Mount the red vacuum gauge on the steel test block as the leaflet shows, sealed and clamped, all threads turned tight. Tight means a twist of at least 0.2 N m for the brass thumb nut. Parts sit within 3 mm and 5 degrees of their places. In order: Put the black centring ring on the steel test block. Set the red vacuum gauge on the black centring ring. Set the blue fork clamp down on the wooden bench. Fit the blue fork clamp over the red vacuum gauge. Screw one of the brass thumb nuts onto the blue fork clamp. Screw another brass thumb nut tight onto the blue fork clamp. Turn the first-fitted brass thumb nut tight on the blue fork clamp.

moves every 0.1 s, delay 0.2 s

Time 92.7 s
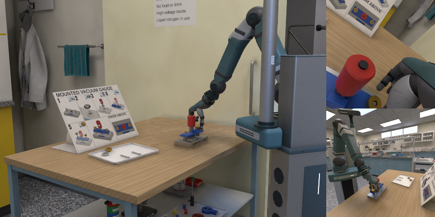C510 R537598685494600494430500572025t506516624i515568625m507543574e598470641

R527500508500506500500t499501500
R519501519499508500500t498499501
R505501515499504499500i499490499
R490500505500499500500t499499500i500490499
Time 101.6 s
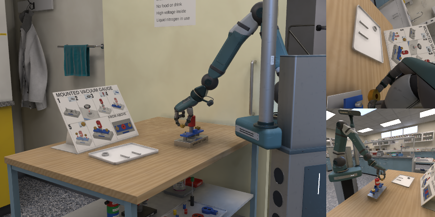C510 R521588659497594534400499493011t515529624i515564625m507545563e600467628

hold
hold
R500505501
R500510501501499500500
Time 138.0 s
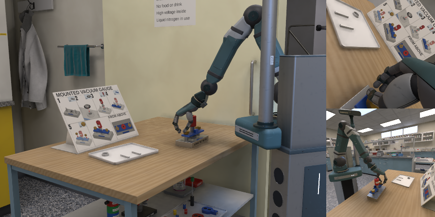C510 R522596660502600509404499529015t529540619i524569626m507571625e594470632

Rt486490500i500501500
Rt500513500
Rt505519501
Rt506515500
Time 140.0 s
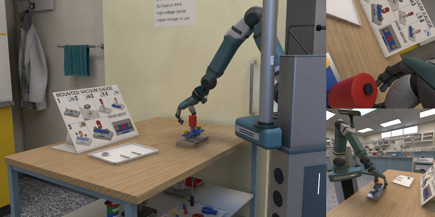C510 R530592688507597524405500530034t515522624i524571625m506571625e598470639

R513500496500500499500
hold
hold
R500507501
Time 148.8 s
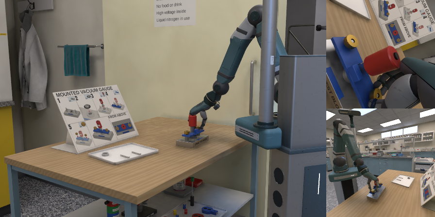C510 R541597685508596527405500530020t515531624i524568626m506562625e600469639

R500500500496506501500
R500500501496506501500
R500499501496506501500
R500499500496506501500
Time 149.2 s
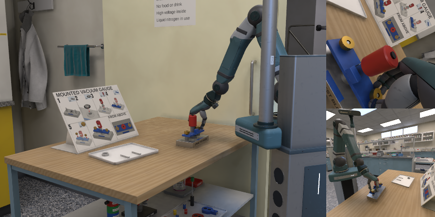C510 R541598685508597521407500537019t514531624i524567626m507563625e600469639

R500500500496505502500
R500500500498503501500t505529488i498487496m498486494
hold
Rt506526490i498489497m499487495
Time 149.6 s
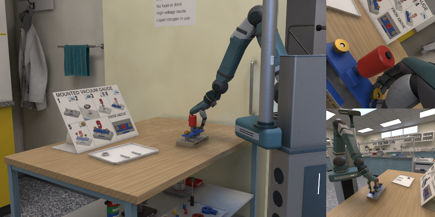C510 R541598685507599515410500544017t513531624i524562625m507563625e600469639

Rt506528489i498488496
R500500501499501500500t506529488i498487495m500486494
R500500501497505502500
R501500501495509503500
R501500501496507502500
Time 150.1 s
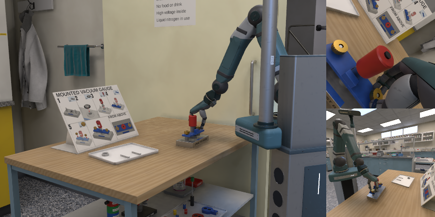C510 R541597685507599514411500546017t513531624i523562625m506563625e600469639

hold
Rt508529488
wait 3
Rt509529488
hold
hold
R501500501497505502500
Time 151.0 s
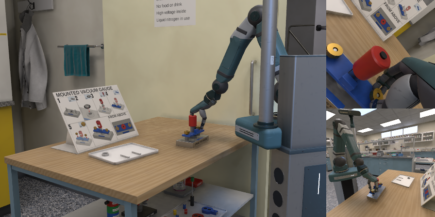C510 R541597685505599509415500552017t512531624i524562625m506563625e600469639

R501500501495509503500
R501500501496507503500
R501500501t510530487
hold
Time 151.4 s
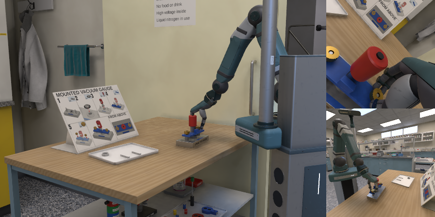C510 R541597685503600504419500558017t512531624i524562625m507563625e600469640

hold
R501500501497505502500
R501500501495509504500
R501500501496508503500
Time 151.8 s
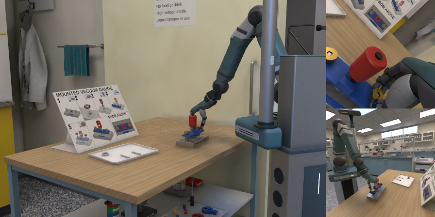C510 R542597685502600504420499559017t513531624i524562625m507563625e601469640

R501500501
hold
Rt512530487m499485494
R501500501499501500500
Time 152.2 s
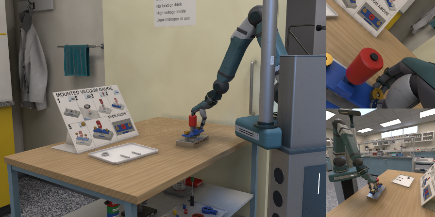C510 R542598685499600499425500566017t512532624i524563625m507564625e601469640

R501500501497505502500
R501500501496509504500
R501500501497507504500
R501500501498504502500
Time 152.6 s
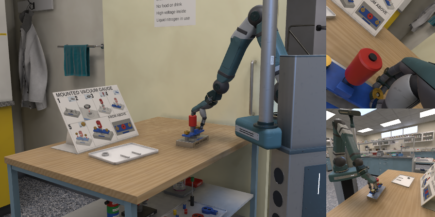C510 R542597685497600497427500569017t513532624i524563625m506564625e601469640

hold
hold
R500500500503494497500t509523492i498490497m499489496
R500500500506488494500t503508498i499497499m500496499
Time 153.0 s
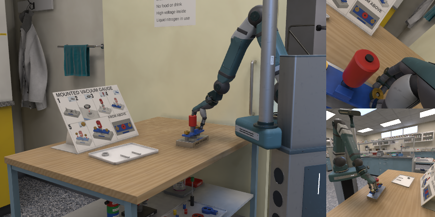C510 R542598685495600495431500572017t513532624i524563625m506564625e601469640

R500500500508486493500t500499500i500501500m500501500
R499500499507487494500t499497500i500503500m500503500
R500500499505491496500t499495500i500504500m500505500
R500500500t500492500i500508500m500508500
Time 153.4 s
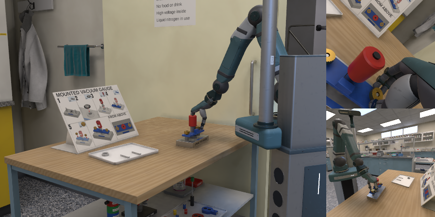C510 R542597685502600504420500560020t514530624i524565625m506565625e601469640

Rt501493500i500506500m500505500
Rt502496500i500502500
R500500500500499500500
R499499499503495499500
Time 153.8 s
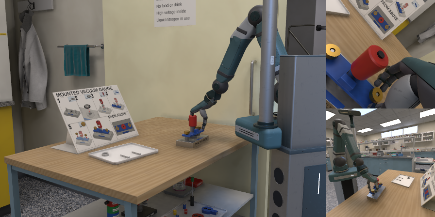C510 R542598685505600507417500555035t514522624i524572625m506572625e601469640

R498499498506490497500
R498500498508487496500
R499500498508487496500
R500500498508487496500
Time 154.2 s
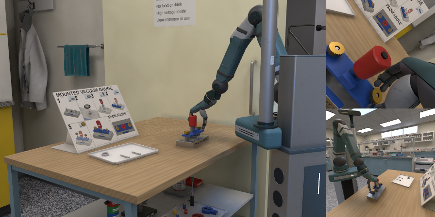C510 R541597685507599513412500547035t515522624i524571625m506572625e600469639

R500500498508488497500
R500500499506493498500
hold
R500500500500500500500
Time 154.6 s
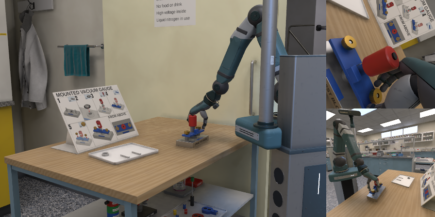C510 R541597684508596526405500531035t515522624i524571625m506572625e600469639

hold
R500500499500500500500
hold
R500500500
R500501500
R500501500500499500500t500504500i500495500m500495500
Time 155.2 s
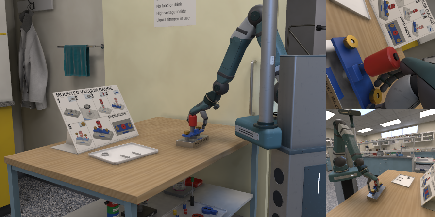C510 R541597684508596526405500530035t515522624i524571625m506572625e600469639

hold
Ri500495500m500495500
R501500500500500500500t500503501i500499500m500495500
Rt500503500m500495500
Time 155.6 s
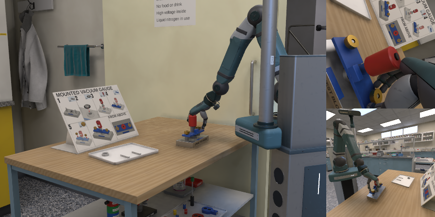C510 R541598684508596527405500530029t515524624i524568626m506568625e600469639

Rt500504500m500495500
Rt500505500m501500500
Rt500505499i499495499m500497499
Rt502516495i498489497m499491496
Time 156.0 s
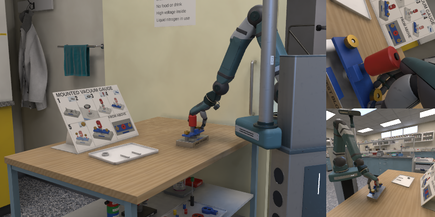C510 R541597684508596527405500530024t515528625i524568626m506564626e600469639

Rt503526490i498483495m499485493
Rt503529488i498482494m499485493
Ri498481494m499485493
R500500499499501500500
R500500500497503500500t501528489
R500500500496505501500
R500500500496505501500
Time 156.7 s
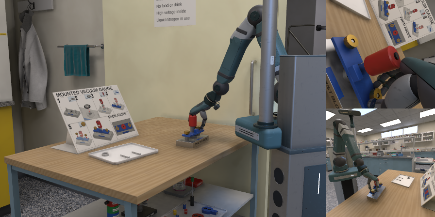C510 R541598685508596526405499531020t516530624i524568626m505562625e600469639

R500499500496505501500
R500499501496505501500
R500499501496506501500
R500499500496506502500
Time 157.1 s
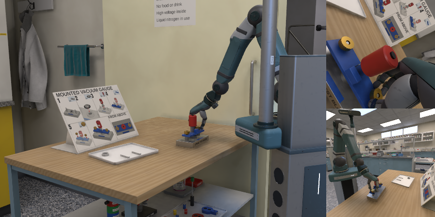C510 R541598685508598520407500538020t515530624i525568626m505562625e600469639

R500499500497504502500
hold
hold
R500499500497505501500
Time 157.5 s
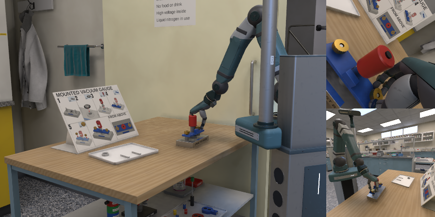C510 R541598685507599515411500545019t514530624i525567626m505562625e600469639

R500499501494508503500
R500499500496507502500i498489496m501486494
R500499500t504522492i498493498m501489496
Rt504523492
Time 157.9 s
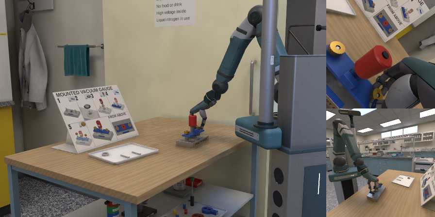C510 R541598685506599510414500550016t513531624i524562625m505562625e600469639

R500500499500500500500t505526490i498491497m500487494
Rt505529488i498489496m499485493
R500500500499501500500
R500500500497505501500
R500499500495508503500
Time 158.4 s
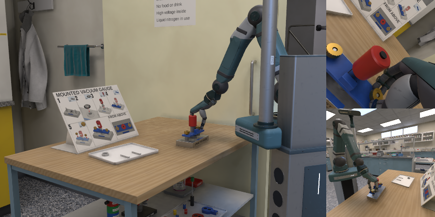C510 R541598685505599509415499552017t513531624i524562625m506562625e600469639

R500499500496506503500
Rt507528488
hold
R500500500500500500500
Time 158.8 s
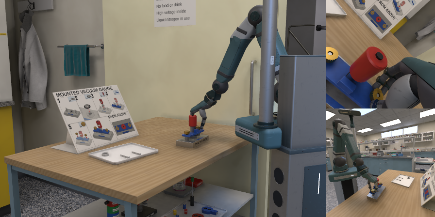C510 R541598685503600504419500559016t511531624i524562625m505562625e600469640

R500500500499501500500
R500499501497505502500t509528488
R501499501495508503500
R501500501497507503500
hold
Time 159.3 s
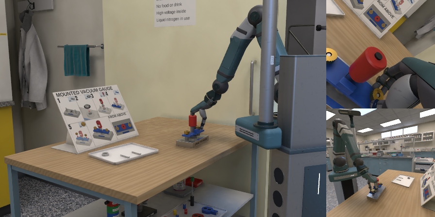C510 R541598685502600502421500561016t512531623i524562625m505562625e600469640

hold
R500500501497505502500
R501500501495509504500
R501500501496507503500t511528489m500484493
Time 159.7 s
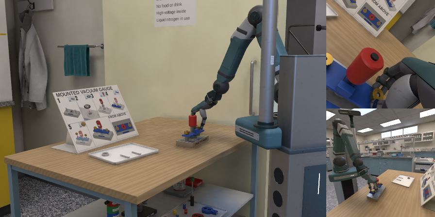C510 R542598685499600500424499566016t511531623i525562625m505563625e601469640

hold
hold
R501500501498506503500
R501500501496509505500t513528489i497489496
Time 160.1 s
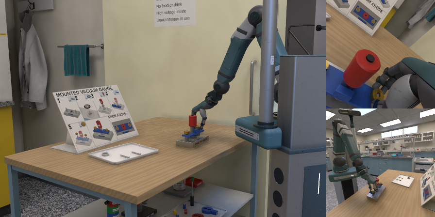C510 R541598685495600496430500571016t510531623i525561625m506563625e601469640

R501500501496508504500
R501501501
hold
Rt514528488
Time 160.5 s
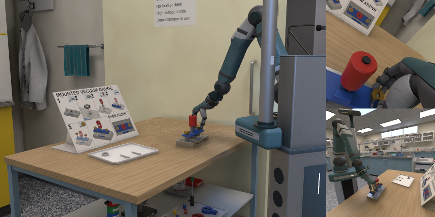C510 R541598685490599493436499577016t510531623i524561625m506563625e601470640

hold
R501501501498505502500
R502501501496509505500t515529488
hold
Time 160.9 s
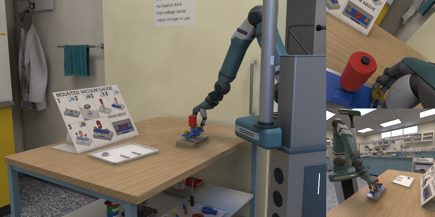C510 R541598685490599492437499577016t511531623i524561625m506563625e601470640

R501501501498504502500
R501501501
hold
R501501501500500499500t512522493i498492497m499487495
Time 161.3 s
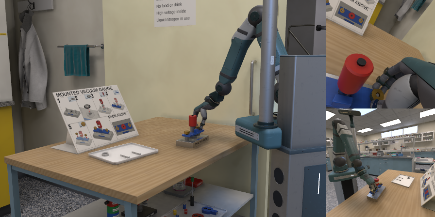C510 R542598685484598490443499582017t512531623i524562625m506563625e601470641

R500500501502495496500t504508498i499497499m500495498
R500500500505489493500t500499500i500501500m500501500
R499500500507486492500t499497500i500503500m500503500
R499499500507487493500t500495500i500505500m500505500
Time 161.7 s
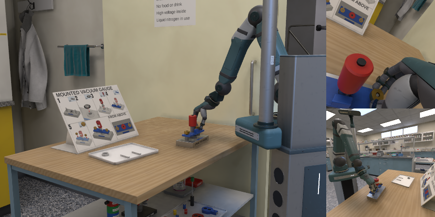C510 R542598685487599491440500580018t512530624i524562625m506563625e601470641

R499499500504491496500t501492500i500508500m500508500
Rt502494500m500505500
Rt502497500i500504500
Rt502500500
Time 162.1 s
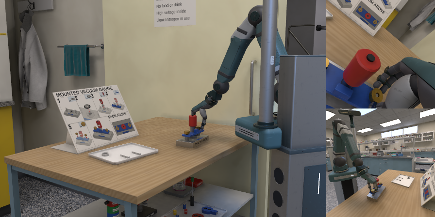C510 R541597685497600498427500569028t512525624i524568625m506569625e601469640

R501498500500500500500
R502488499
R503477498t501493500i499507500m500507500
R508470494t500481500i499519500m500519500
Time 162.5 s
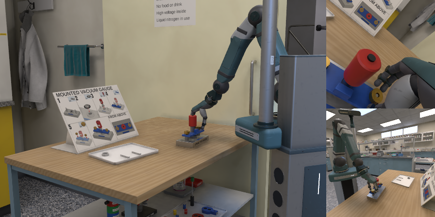C510 R542597685498600498427500568034t514522624i524572625m506571625e601469640

R513467489501499499500t500481500i500519500m500519500
R519461485501498498500
R523458482501497498500t500494500i500504500
R521463484
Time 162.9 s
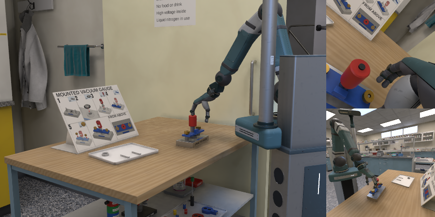C510 R545586683498600498426499568065t515507624i524587625m506587625e611465631

R516473488501498499500
R508486494500499499500
hold
hold
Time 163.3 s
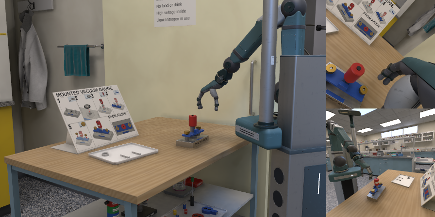C510 R553571676499600500424499565075t515501624i524592625m506592625e629463616

R499500500
hold
hold
hold
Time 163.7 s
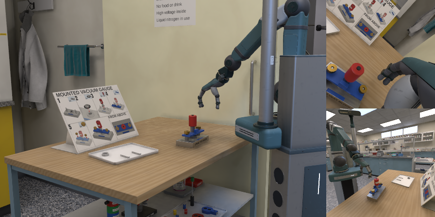C510 R553570676500600500424500565075t515501624i524591625m506592625e630463615

R500499500
hold
hold
hold
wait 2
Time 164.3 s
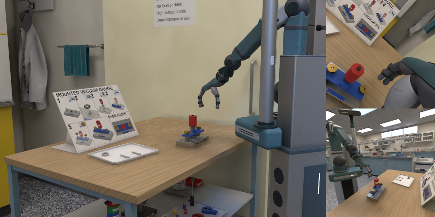C510 R553570676500600500424500565075t515501624i524591625m506592625e631463614

hold
hold
hold
hold
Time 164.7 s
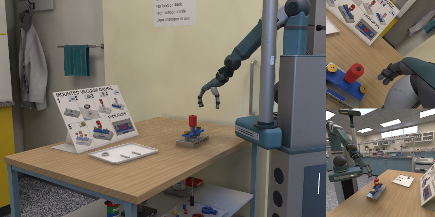C510 R553570676500600500424500565075t515501624i524591625m506592625e631463614

hold
hold
hold
hold
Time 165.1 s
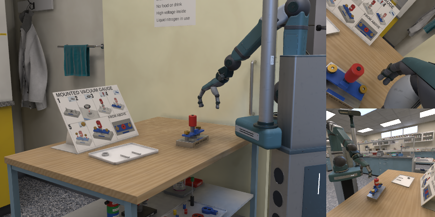C510 R553570676500600500424500565075t515501624i524591625m506592625e631463614

done
